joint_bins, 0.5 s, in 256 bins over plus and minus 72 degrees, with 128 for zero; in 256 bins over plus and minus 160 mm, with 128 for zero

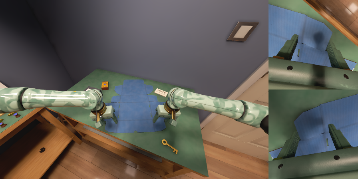R joints 73 48 -83 114 101 -90 91, 426 -163 46, -1 20 -98, -1 98 20, 66. L joints 95 42 -110 113 101 -70 92, 424 135 46, -1 -21 -98, -2 98 -21, 66. Torso joints 299. Base. Camera 165 -2 541, 74 -2 -68, -2 -100 0

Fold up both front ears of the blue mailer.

121 130 132 126 125 139 118 154 121 130 131 126 125 137 119 152 128 128 128 128
